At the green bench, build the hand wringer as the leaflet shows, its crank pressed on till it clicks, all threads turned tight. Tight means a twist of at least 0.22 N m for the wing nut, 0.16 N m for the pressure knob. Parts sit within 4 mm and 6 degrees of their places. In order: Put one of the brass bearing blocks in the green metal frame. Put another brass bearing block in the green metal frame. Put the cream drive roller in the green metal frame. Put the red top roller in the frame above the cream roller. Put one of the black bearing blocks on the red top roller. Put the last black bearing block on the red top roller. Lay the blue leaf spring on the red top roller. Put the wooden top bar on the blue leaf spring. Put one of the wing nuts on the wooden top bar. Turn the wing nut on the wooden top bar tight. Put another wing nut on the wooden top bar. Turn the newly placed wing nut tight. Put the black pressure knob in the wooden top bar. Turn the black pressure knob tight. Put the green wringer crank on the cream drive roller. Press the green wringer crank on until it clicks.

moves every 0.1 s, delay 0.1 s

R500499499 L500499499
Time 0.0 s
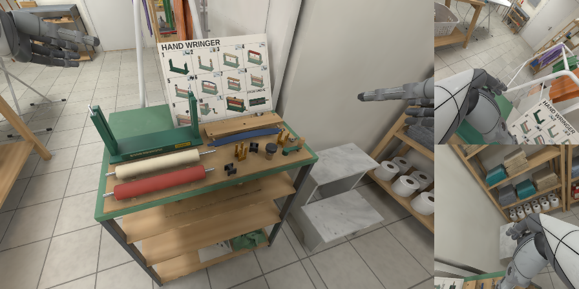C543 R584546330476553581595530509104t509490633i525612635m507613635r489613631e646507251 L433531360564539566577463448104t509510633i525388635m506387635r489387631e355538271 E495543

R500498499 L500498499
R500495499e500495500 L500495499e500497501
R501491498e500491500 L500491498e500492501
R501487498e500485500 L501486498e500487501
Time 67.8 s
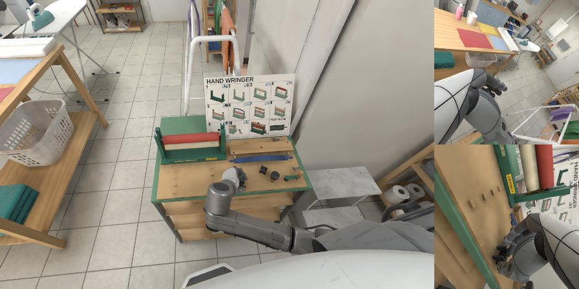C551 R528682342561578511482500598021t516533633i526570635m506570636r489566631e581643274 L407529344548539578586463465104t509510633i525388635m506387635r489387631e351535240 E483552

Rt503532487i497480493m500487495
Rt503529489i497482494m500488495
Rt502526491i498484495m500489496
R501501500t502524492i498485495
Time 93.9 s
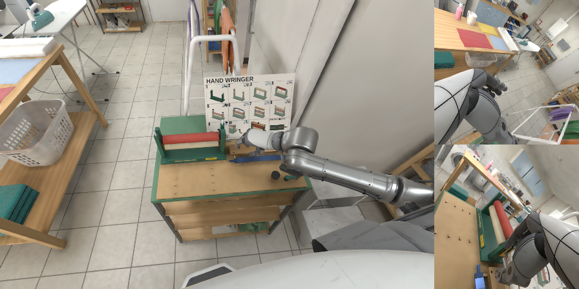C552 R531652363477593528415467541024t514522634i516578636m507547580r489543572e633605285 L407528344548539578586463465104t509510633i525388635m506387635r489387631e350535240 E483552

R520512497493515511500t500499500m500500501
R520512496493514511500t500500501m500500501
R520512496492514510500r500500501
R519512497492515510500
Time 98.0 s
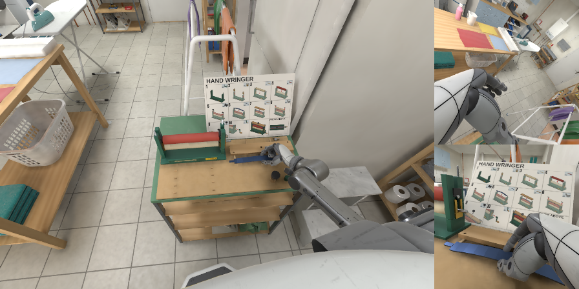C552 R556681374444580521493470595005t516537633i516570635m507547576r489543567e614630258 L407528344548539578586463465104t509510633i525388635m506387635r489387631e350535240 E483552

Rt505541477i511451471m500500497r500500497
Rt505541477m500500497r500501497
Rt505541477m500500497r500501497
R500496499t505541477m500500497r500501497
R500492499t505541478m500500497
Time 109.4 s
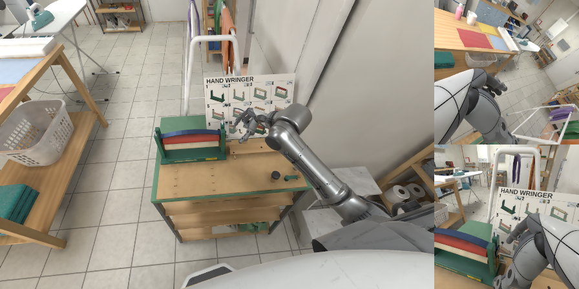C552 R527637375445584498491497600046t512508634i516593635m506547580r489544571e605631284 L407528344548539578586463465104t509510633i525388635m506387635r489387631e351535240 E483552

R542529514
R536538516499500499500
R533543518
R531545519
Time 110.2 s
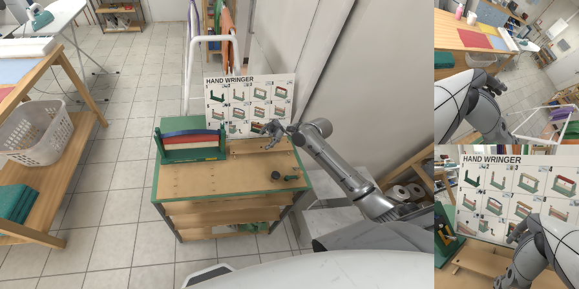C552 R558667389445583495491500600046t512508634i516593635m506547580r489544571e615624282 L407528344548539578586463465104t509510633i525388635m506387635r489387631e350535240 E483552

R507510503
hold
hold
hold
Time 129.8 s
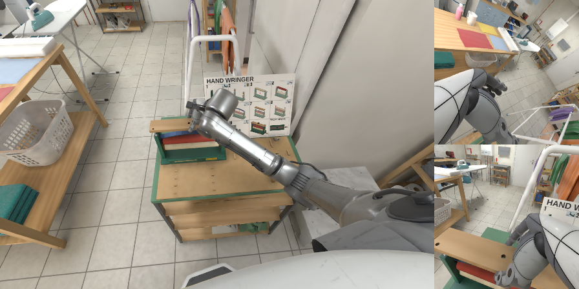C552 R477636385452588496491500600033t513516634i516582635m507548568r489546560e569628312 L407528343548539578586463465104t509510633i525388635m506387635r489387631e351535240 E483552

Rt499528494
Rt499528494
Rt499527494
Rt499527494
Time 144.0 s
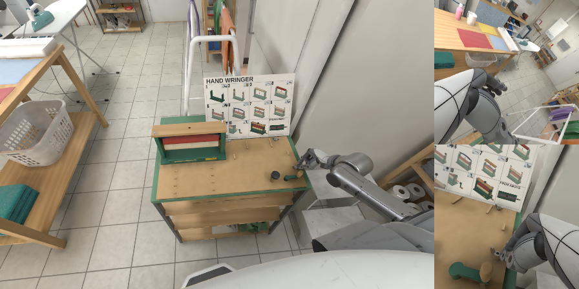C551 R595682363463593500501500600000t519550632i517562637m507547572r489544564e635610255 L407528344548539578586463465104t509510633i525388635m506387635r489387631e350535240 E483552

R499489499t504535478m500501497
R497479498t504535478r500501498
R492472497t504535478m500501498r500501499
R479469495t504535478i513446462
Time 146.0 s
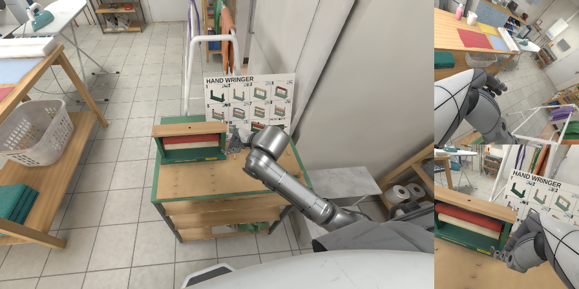C552 R513646358463593498496500600000t519550632i517562637m507549568r489546560e594637281 L407528344548539578586463466104t509510633i525388635m506387635r489387631e351535240 E483552

R445482507500499501500t502532481e452499535
R446483510500498500500t501532481
R447483514t501532481
R448483517501499501500t501532481
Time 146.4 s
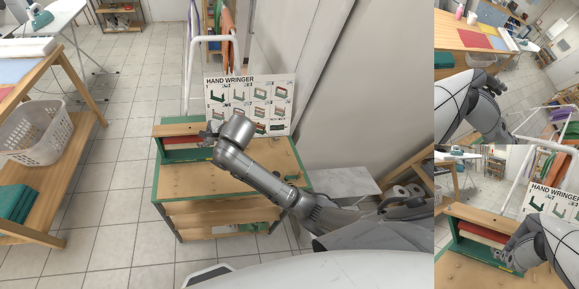C552 R488638362463593497494501600000t519551632i517562637m507549568r489546560e570636299 L407528344548539578586463466104t509510633i525388635m506387635r489387631e351535240 E483552

R448483518501499501500t501532481
R448483518t501531481i513445459e461479536
R448483518500499501500t501531481e468471542
R452485518500499501500t500531482e475466543
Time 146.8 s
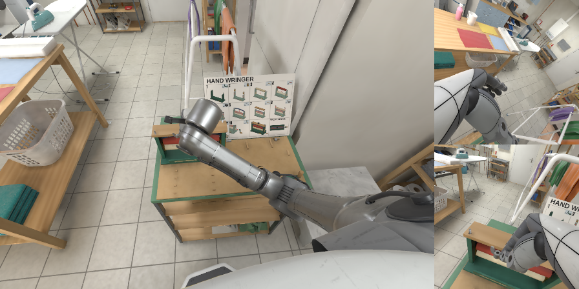C552 R466632370463593497493500600000t519551632i517562637m507549568r489546560e553628313 L407528344548539578586463466104t509510633i525388635m506387635r489387631e351535240 E483552

R456488517t500531482i513444459e474470533
R467495513501499501500t500531482e481477524
R478503508t500530483e491484516
R491508503t500530483e499492508
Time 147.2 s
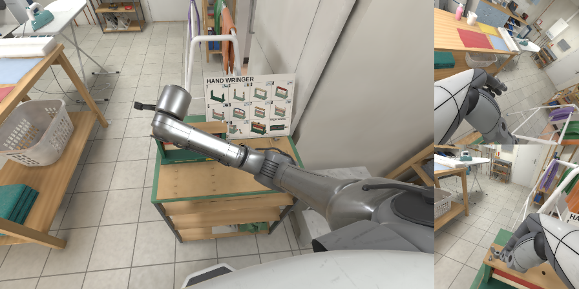C552 R450628376464593496491500600000t519551632i517562637m507549568r489546560e546620322 L407528343548539578586463466104t509510633i525388635m506387635r489387631e351535240 E483552

R500508501t499530482e501498502
R503505500t499530482
Rt499530482i513444458
Rt499530483
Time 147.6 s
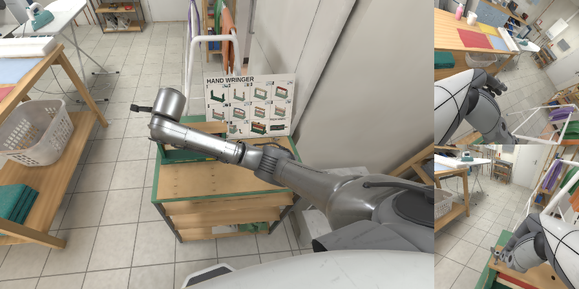C552 R447631377463593497491500600000t519551632i517562636m507549568r489546560e546618324 L407528343548539578586463465104t509510633i525388635m506387635r489387631e351535240 E483552

Rt499530483
Rt499530483
Rt499530483
R503499499t499530483
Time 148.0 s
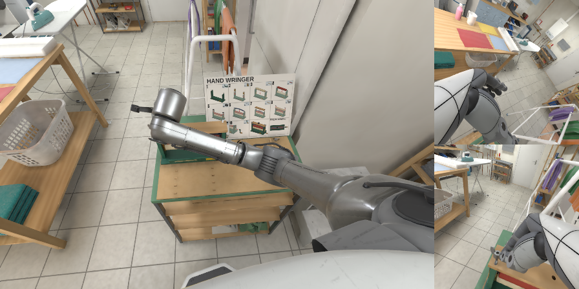C552 R447632377463593497491500600000t519551632i517562636m507549568r489546560e546618324 L407528343548539578586463465104t509510633i525388635m506387635r489387631e351535240 E483552

R504499499t498530483
Rt498530483
Rt498530483i513444457
Rt498530483
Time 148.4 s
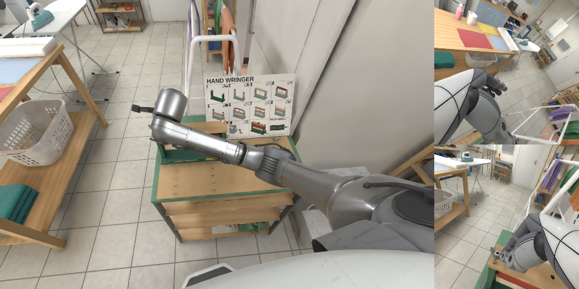C552 R448632377463593497491500600000t519550632i517562636m507549568r489546560e547618324 L407528343548539578586463465104t509510633i525388635m506387635r489387631e351535240 E483552

Rt498530483
Rt498530483
R501499499502500500500t498530483
R502500498504500501500t498530483
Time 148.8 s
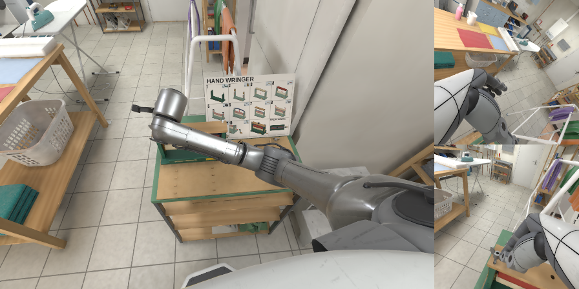C552 R448632377463593497491500600000t519550632i517562636m507549568r489546560e547618324 L407528343548539578586463465104t509510633i525388635m506387635r489387631e351535240 E483552

R502502497507499502500t498530483
R502502497509499503500t498530483
R502502497510499504500t498530483
R502503496510499504500t498530483
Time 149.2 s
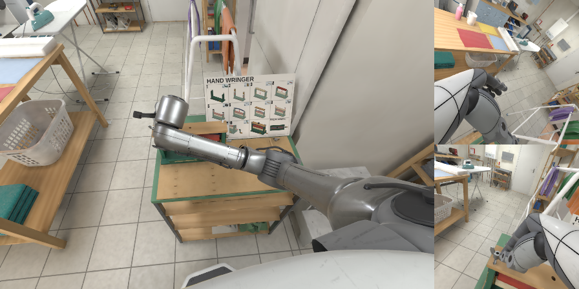C552 R448632377461592505490491599000t519550632i517562636m507549568r489546560e549620322 L407528343548539578586463465104t509510633i525388635m506387635r489387631e351535240 E483552

R502503496510498504500t498530483
R502503497510498503500t498530483
R502503498510499503500t498530483
R502504498508499503500t498530483
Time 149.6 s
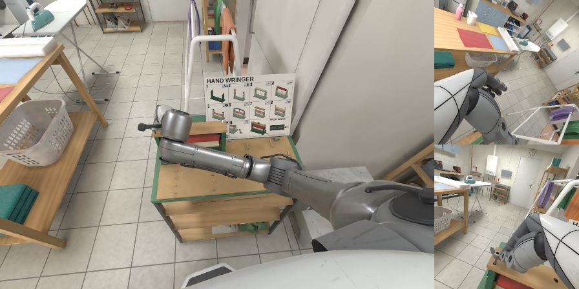C552 R448633376456589516489476597000t519550632i517562636m507549568r489546560e553624318 L407528344548539578586463465104t509510633i525388635m506387635r489387631e351535240 E483552

R501505498506499502500t498530483
R501506498t498530483
R501506499501500501500t498530483e502501499
R502505499t498530483e502500500
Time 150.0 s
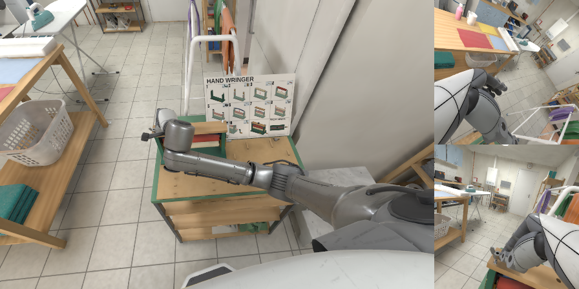C552 R448636376454586524488468594000t519550632i517562636m507549568r489546560e555627315 L407528344548539578586463465104t509510633i525388635m506387635r489387631e351535240 E483552

R502505499t498530483e501500500
R502504499t498530483
R501503499t498530483
R501501499t498530483
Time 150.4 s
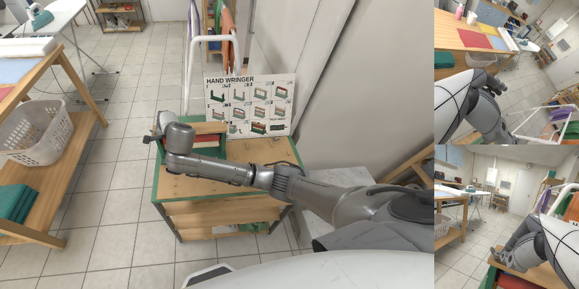C552 R448638376454585524489468594000t519550632i517562636m507549568r489546560e556627314 L407528344548539578586463465104t509510633i525388635m506387635r489387631e351535240 E483552

Rt498530483
Rt498530483i513443457
Rt498530483
Rt498530483
Rt498517492i507464482
Rt500502499i501496499
R501501499500500500500t500499500i500501500
hold
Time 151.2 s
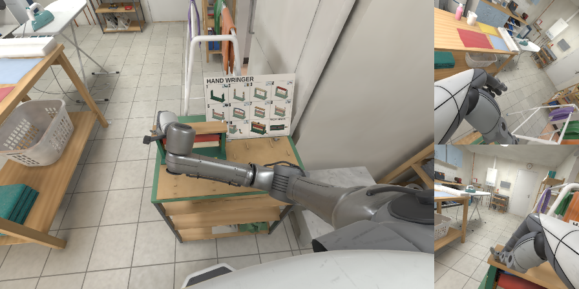C552 R448638376454585524489468594000t518549632i517563637m507548568r489546560e556627314 L407528344548539578586463465104t509510633i525388635m506387635r489387631e351535240 E483552

Rt500499500i500500499
Ri500500499
Rt499496500i499503499
Rt498488501i499506499m500499505r500498505
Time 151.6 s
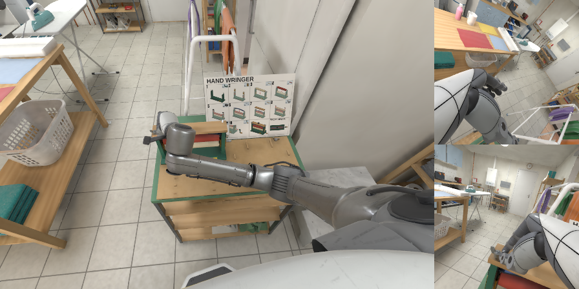C552 R448639376454585524489468594000t518548632i517565636m507548568r489546560e556627314 L407528344548539578586463465104t509510633i525388635m506387635r489387631e351535240 E483552

Rt497485501i499505499r500497507
Rt498490502i500501500m500499509r500497507
R502497499m500500505r500499506
R502493499i500498500m500501504
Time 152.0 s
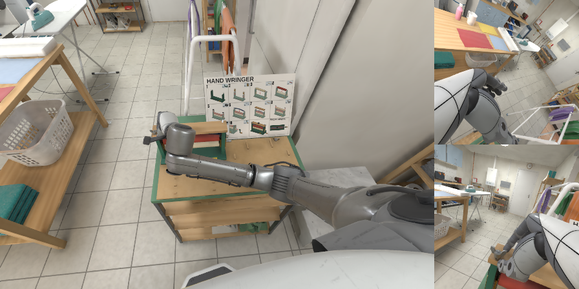C552 R448639376454585524489468594009t516534634i516570636m507547575r489543567e556627314 L407528344548539578586463465104t509510633i525388635m506387635r489387631e351535240 E483552

R497487503494497493500i500498500m500500502r500501503e484490511
R488483508480490477500m500500502e460465537
R482481508476478467500m500500502e454443554
R486483502488462470500m500500502
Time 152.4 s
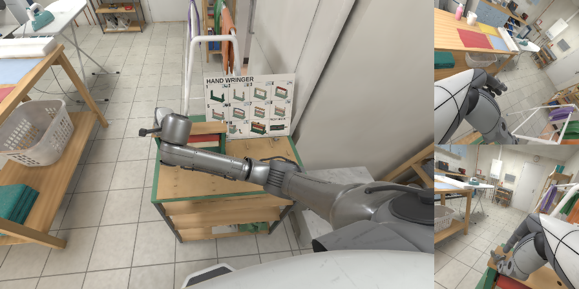C551 R446636378464593512480480596008t516534634i517568636m507547578r489544571e549622320 L407528344548539578586463465104t509510633i525388635m506387635r489387631e350535240 E483552

R496489500502451481500
R502494498508445488500
R503496497510445492500
R502498497512445495500
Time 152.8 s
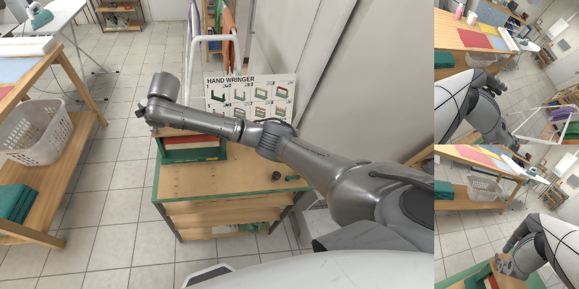C552 R444632377497600496425500566007t516534634i517568636m507547580r489544571e547603337 L408528343548539578586463465104t509510633i525388635m506387635r489387631e352535240 E483552

R501499497512444497500
R502500497513444499500
R503499498513445502500
R506500499512445505500
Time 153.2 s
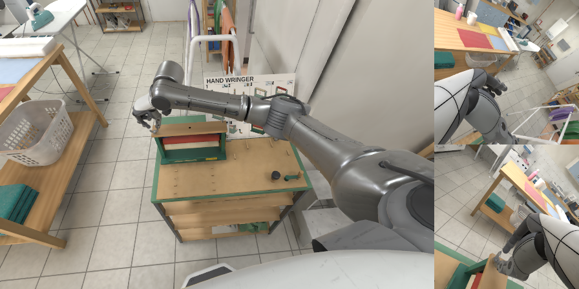C552 R443631377500599514400501493007t516534634i517568636m507547580r489544571e551589345 L407528343548539578586463465104t509510633i525388635m506387635r489387631e351535240 E483552

R506501499510449507500
R505506499507458507500
R503510499503476504500
R501513499499500500500
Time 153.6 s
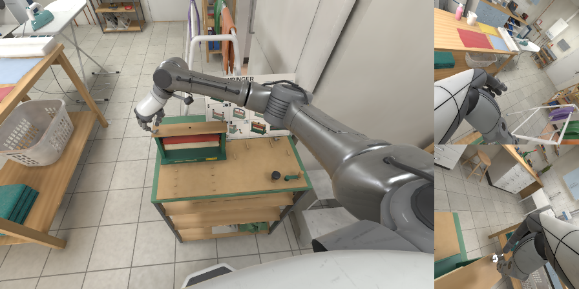C552 R444632377479595523428500430007t516534634i517568636m507547580r489544571e549583347 L407528343548539578586463465104t509510633i525388635m506387635r489387631e351535240 E483552

R501512500496523496500
R500507500492541494500
R500501500489552494500
R499499501487556496500
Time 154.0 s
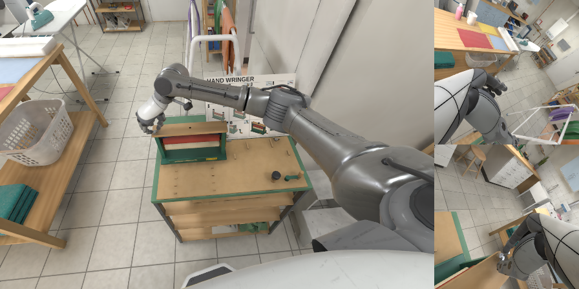C552 R444637377487597521415500448008t516534634i517568636m507547580r489544571e550586346 L407528343548539578586463465104t509510633i525388635m506387635r489387631e351535240 E483552

R499500501487556499500e498527486
R500500502488557502500
R502500502488557505500i500499499
R503500501489556507500
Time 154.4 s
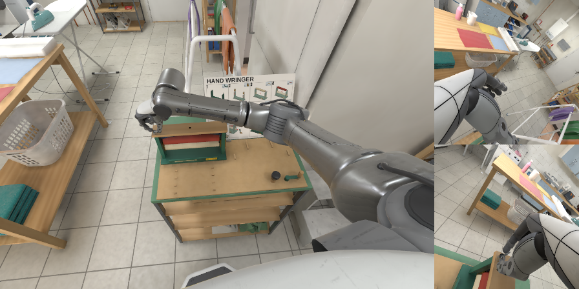C552 R443637377502600505403501523008t516533635i517568636m507547580r489544571e550596342 L407528343548539578586463465104t509510633i525388635m506387635r489387631e351535240 E483552

R504500501491556509500
R504500500493557511500i499499500
R505500499495557512500e480527475
R505501497497557513500e483512486
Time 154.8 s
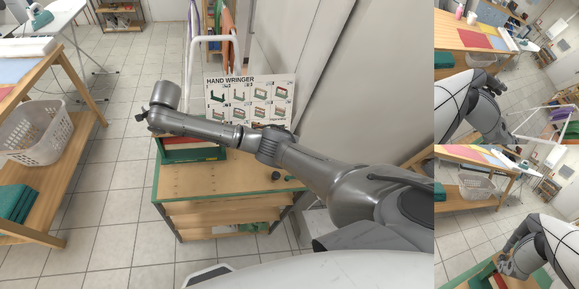C552 R444637377488599492448500585008t516533635i517568635m507547580r489544571e545610331 L407528343548539578586463465104t509510633i525388635m506387635r489387631e351535240 E483552

R505501497499553513500e480508488
R504500497501542510500e476509484
R503500497502529507500e478509485
R502500498502515503500
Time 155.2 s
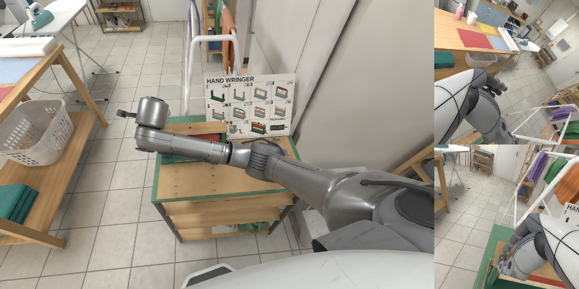C552 R444637377469595504516501599008t516533634i516568635m507547580r489544571e538615325 L407528343548539578586463465104t509510633i525388635m506387635r489387631e351535240 E483552

hold
hold
Ri500499500
R502498500500496499500
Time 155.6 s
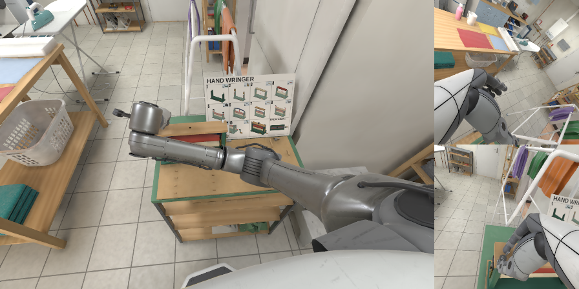C552 R444637377467594510529500596008t516533634i516568635m507547580r489544571e535616323 L407528344548539578586463465104t509510633i525388635m506387635r489387631e351535240 E483552

R501496500499485496500
R500493501499471493500
R500491502500455489500e527474530
R499490502502444486500e530464536
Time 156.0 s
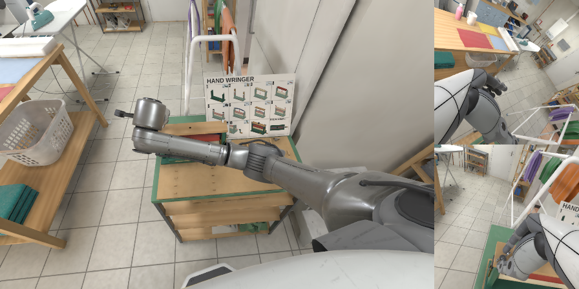C552 R444636377473596501501499600007t516533634i517567635m507547580r489544571e542611329 L407528344548539578586463465104t509510633i525388635m506387635r489387631e351535240 E483552

R499490501505440486500i500501500e526459536
R499490499507439488500
R499490498509439490500
R500492497511439492500
